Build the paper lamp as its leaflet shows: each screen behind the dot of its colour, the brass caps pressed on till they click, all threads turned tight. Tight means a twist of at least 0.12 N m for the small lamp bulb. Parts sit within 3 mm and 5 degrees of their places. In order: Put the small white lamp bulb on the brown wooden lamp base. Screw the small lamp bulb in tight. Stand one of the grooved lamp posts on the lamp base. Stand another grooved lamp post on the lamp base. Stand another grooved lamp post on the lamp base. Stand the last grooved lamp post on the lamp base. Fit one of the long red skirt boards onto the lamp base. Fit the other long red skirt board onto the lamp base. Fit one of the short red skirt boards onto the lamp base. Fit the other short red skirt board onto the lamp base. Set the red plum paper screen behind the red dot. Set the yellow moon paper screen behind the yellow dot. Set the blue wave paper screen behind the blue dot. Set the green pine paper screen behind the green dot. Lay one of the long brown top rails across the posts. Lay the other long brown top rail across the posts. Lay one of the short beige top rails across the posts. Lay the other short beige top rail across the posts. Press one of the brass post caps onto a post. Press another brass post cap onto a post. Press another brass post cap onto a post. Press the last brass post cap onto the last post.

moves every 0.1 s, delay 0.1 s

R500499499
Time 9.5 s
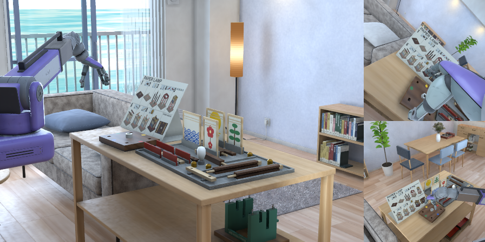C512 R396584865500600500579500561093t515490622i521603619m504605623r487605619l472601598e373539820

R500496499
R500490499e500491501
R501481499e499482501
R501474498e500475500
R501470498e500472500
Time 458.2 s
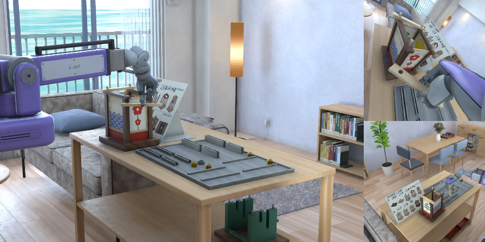C512 R456593803500600499518501598018t514530622i524563623m506563623r492529568l483530560e438544756

R469468533501480501500
R469470533501480501500
R470473533501479501500
R470477533500479501500
R470483533500479501500
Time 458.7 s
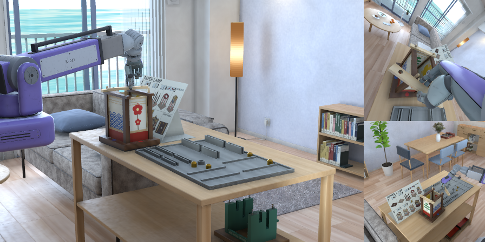C512 R441579819501600499484501599018t514530622i524563623m506563623r492529568l483530560e434532772

R470490533500480501500
R471495532501481501500
R471499532501481501500
R473501529500482501500
R476502526500484501500
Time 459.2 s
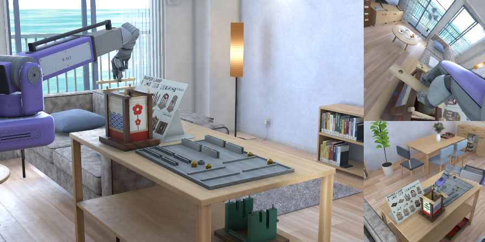C512 R426574836501600500452501588018t514530622i524563623m506563623r492529568l483530560e430527792

R482501519500488500500
R491500509501494500500
hold
hold
hold
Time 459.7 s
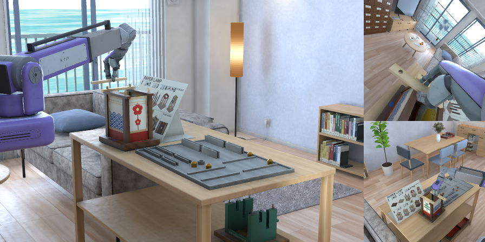C512 R419575844500600500437501578018t514530622i524563623m506563623r492529568l483530560e428528802

hold
B506494500
B517483500
B528472500
R504499498500500501500 B534465500
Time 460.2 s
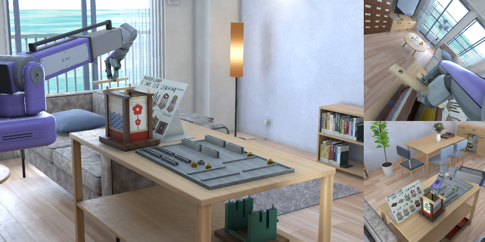C512 R422575843501600500438501578018t514530622i524563623m506563623r492529568l483530560e432528801

B537462500
B536464500
Rt502507498r500500499 B530470499
B520479499
B509490500
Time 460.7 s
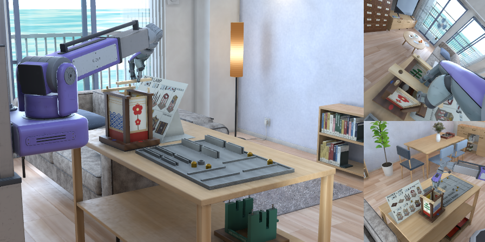C512 R449575837500600500438500578018t514530622i524563623m506563623r492529568l483530560e457528796

hold
hold
hold
hold
R501499498
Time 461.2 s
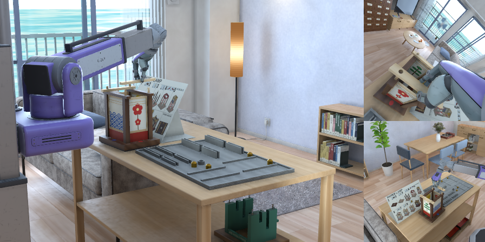C512 R451575837500600500438500578018t515530622i524563623m506563622r492529568l483530560e460528795

hold
hold
R497502500
R495506502
R495509502
R497510501
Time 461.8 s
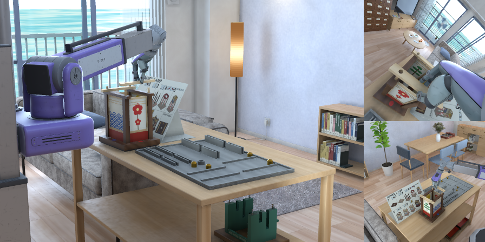C512 R450577837500600499438500578018t515530622i524563623m506563622r492529568l483530560e460529795

R499507500
hold
hold
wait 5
R500501499499499500500
R500503500498499501500
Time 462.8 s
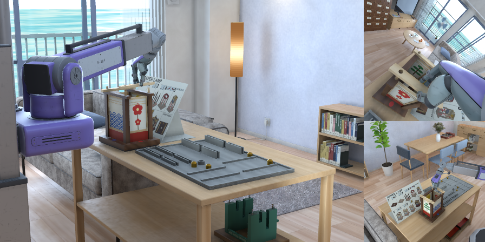C512 R450579838500600500438500578018t515530622i524563623m506563622r492529568l483530560e459532796

R500504500
R500504500498500501500
R500503499
R500503499499500501500
R500503499
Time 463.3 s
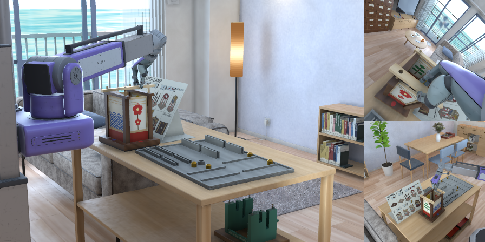C512 R450582838499600496437502578018t515530622i524563623m506563622r492529568l483530560e460534798

R500503499
hold
hold
hold
Ri499496499m500499500
hold
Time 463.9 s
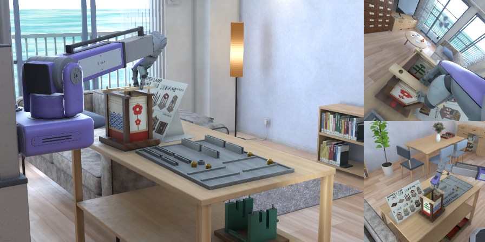C512 R450583838498600496437502578018t515530622i524563623m506563622r492529568l483530560e460535798

hold
R499505499
R499511499
R500513499
R500510499
